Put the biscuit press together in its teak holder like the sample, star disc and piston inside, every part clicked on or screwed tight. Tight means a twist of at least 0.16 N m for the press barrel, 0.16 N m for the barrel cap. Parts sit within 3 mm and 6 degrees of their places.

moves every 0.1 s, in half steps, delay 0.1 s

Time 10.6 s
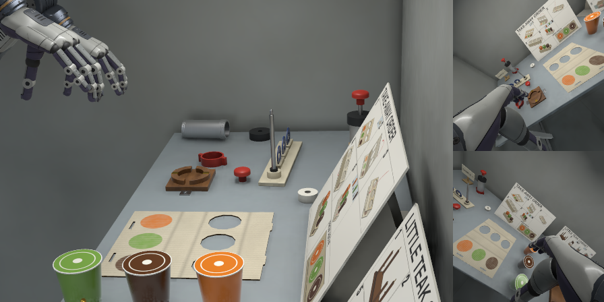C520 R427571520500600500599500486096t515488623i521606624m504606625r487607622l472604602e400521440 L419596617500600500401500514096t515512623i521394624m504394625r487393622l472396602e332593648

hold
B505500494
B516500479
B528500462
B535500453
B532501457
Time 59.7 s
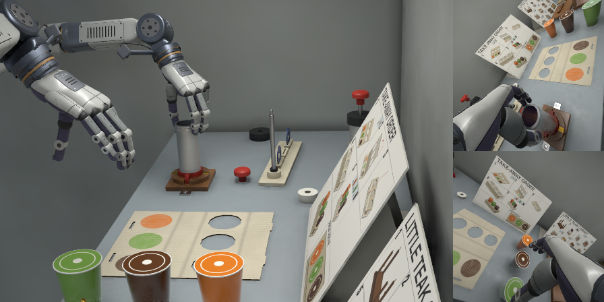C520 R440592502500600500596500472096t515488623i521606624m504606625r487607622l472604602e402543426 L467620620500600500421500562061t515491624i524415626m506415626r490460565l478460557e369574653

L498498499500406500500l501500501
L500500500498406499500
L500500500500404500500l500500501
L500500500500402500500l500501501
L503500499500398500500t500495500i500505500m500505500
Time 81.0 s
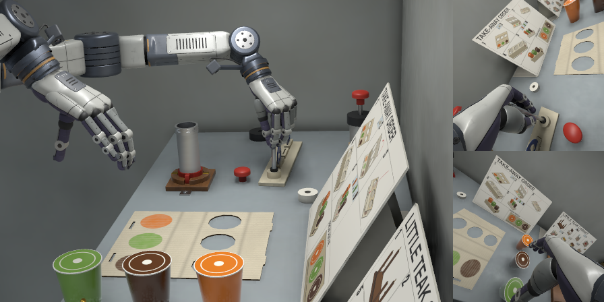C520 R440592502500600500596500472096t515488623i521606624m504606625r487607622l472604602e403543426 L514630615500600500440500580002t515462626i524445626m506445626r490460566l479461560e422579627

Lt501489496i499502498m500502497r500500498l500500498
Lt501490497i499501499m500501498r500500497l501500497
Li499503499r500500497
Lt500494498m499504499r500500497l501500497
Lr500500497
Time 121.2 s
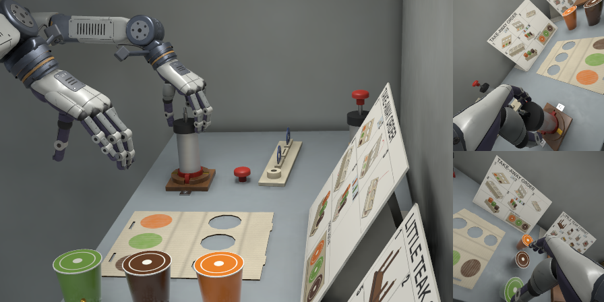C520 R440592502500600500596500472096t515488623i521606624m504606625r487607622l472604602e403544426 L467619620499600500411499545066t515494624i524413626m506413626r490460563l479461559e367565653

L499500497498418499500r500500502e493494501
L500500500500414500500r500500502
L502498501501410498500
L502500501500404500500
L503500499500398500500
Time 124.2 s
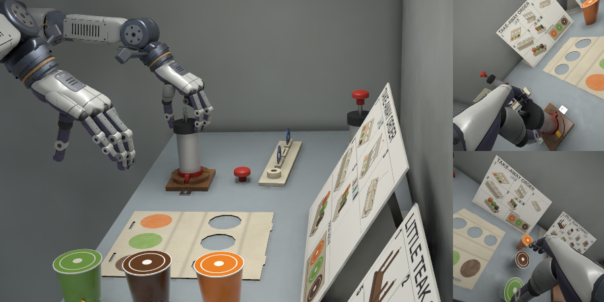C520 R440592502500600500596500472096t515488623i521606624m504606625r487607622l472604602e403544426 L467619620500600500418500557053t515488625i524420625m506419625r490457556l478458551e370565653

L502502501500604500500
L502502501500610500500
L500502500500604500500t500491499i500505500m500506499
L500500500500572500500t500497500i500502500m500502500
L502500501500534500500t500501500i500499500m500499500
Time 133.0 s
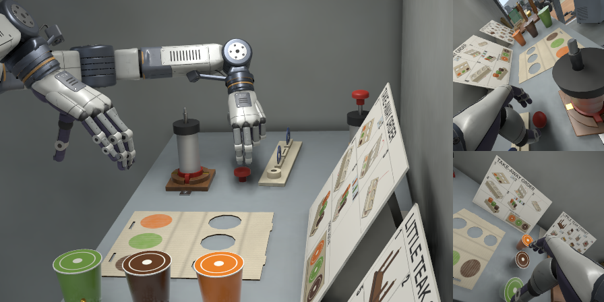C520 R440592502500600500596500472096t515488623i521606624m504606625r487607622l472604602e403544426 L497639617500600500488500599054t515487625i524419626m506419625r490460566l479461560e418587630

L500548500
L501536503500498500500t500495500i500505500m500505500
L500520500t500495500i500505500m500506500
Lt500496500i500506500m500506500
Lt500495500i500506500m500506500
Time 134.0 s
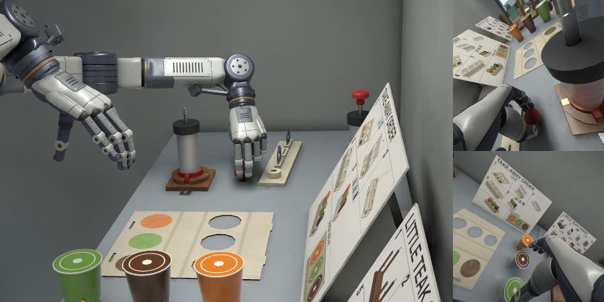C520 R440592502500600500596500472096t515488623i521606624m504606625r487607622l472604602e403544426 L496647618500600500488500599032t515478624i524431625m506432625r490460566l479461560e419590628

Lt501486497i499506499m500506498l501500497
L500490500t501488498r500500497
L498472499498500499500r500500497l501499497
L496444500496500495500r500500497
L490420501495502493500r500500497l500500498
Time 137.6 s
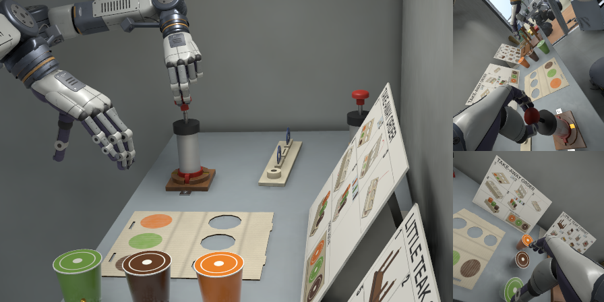C520 R440592502500600500596500472096t515488623i521606624m504606625r487607622l472604602e403544426 L467605620507600495488506599030t515476624i524432625m506432625r490458556l478459551e385568650

L501500498507500508500
hold
hold
hold
hold
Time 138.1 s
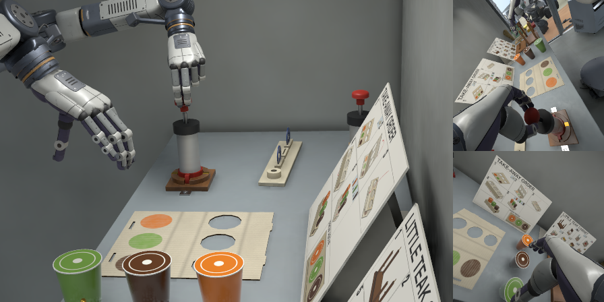C520 R440592502500600500596500472096t515488623i521606624m504606625r487607622l472604602e403544426 L467605620503600498488502599030t515476624i524432625m506432625r490458556l478459551e387569649

L503502499503500504500t503478494i498512497m499510497r500500501
L503504499504500505500t504465487i498518494m499516494l501500501
L501506498503500504500t505460483i497521493m499519492
L500510500t505459482i497522492m499520491r500499499l500500499
L500516500l500500499
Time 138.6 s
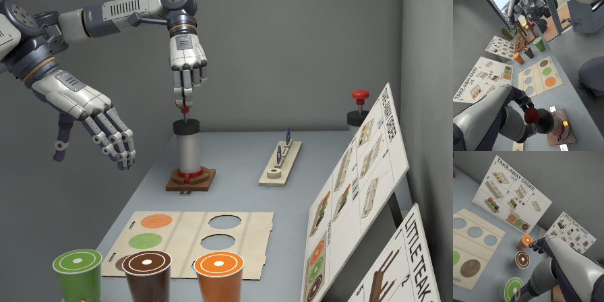C520 R440592502500600500596500472096t515488623i521606624m504606625r487607622l472604602e403544426 L467605620501600500488500599027t515474624i524432625m505433625r490458557l478458552e388570649

L500524500
L500534500m501520492
L502542501
L504550502
L504554502
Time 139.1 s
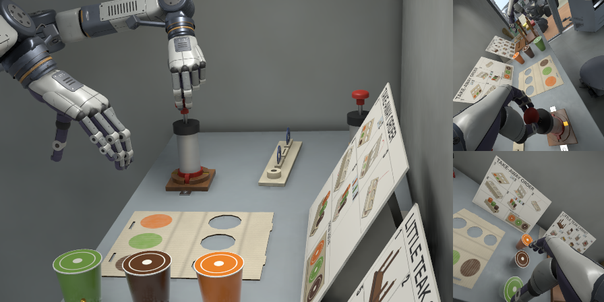C520 R439591501500600500596500472096t515488623i521606624m504606625r487607622l472604602e403544426 L467606620503600499487501599027t515475624i523433625m505433625r490457556l478458551e387570649

L504554502
L504554502
hold
L504554502501502507500
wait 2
L504538505
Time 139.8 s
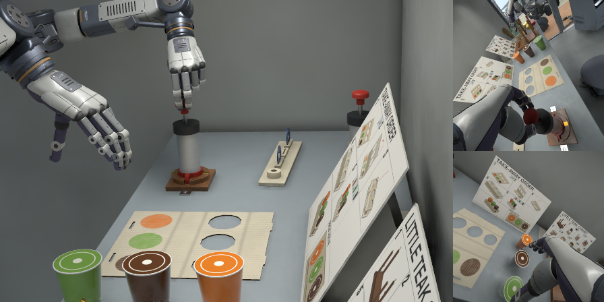C520 R439591501500600500596500472096t515488623i521606624m504606625r487607622l472604602e403544426 L466606619503600500487501599027t514476624i523434624m505434624r490457556l478458551e387570649

L504522505t504467489i498515496m500515495
L504510502t501489498i499505499m500505499
L504500502t500501500i500499500m500499500
L502498501t500503500i500497500m500497500
L500492500t500505500i500496500m500495500
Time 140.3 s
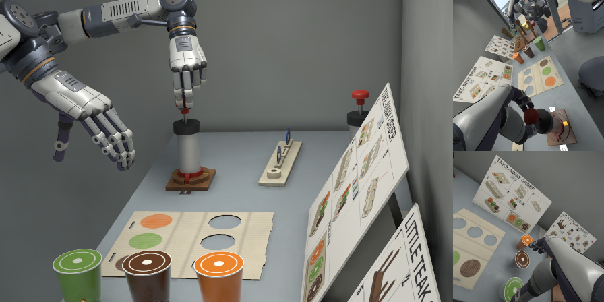C520 R440592502500600500596500472096t515488623i521606624m504606625r487607622l472604602e403544426 L467606620501600500488500599031t514478624i524432625m505432625r490457556l478458551e388570649

L498474499t500512500i500486500m500486500r500502503l500501501
L498452499t501510500i500488500m501488500r500503504l501502505
L489432494t501505500i500493500m501493500r500502506l500501504
L476424485l500501503
L454432468l500500502
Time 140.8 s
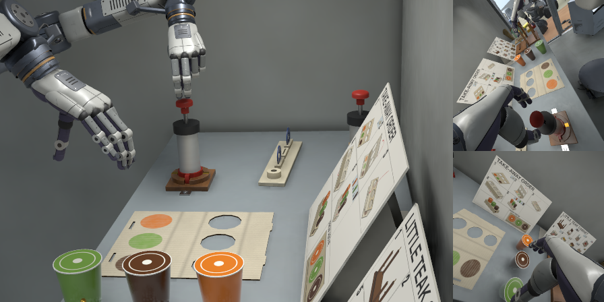C520 R440592502500600500596500472096t515488623i521606624m504606625r487607622l472604602e403544426 L466595619501600500488500599055t515488624i524419625m506419625r490460561l478460555e389570649

L438448454r500500502
L439464457r500500502l501500502
L454476468r500500502
L476490482r500500502l500500502
L492498493l500500502
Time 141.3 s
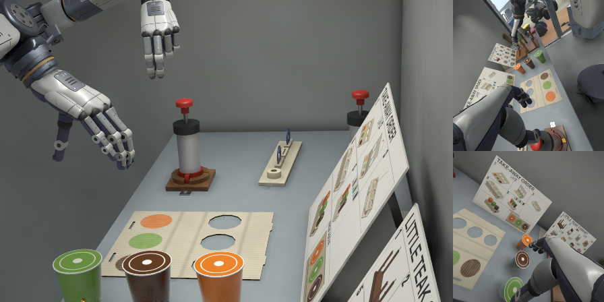C520 R440592502500600500596500472096t515488623i521606624m504606625r487607622l472604602e403544426 L453584610501600500488500599054t515488624i524419625m506419625r490460565l479461558e380566651

hold
hold
hold
hold
hold
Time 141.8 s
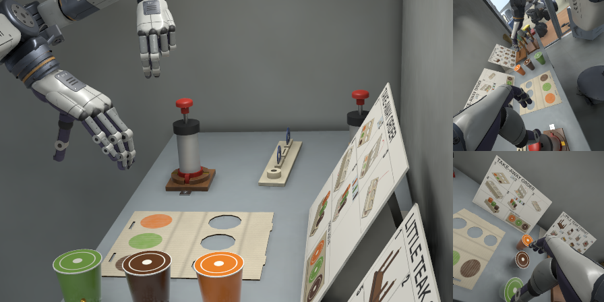C520 R440592502500600500596500472096t515488623i521606624m504606625r487607622l472604602e403544426 L452584610501600500488500599054t515488624i524419625m506419625r490460566l478461560e380566651

hold
hold
hold
hold
hold
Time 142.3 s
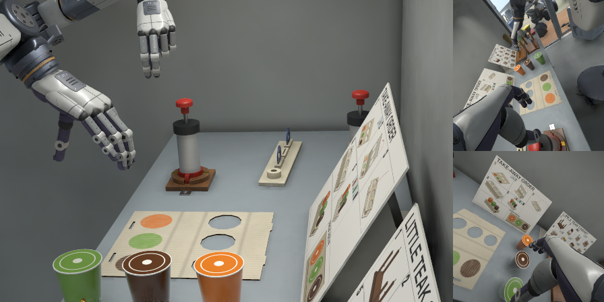C520 R440592502500600500596500472096t515488623i521606624m504606625r487607622l472604602e403544426 L453584610500600500488500599054t515488624i524419625m506419625r490460566l478461560e380566651

hold
hold
hold
hold
hold
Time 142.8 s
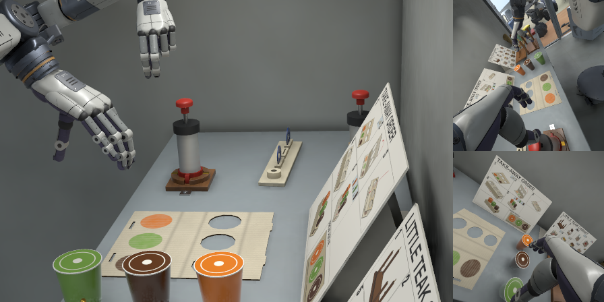C520 R440592502500600500596500472096t515488623i521606624m504606625r487607622l472604602e403544426 L453584610500600500488500599054t515488624i524419625m506419625r490460566l478461560e380566651

done
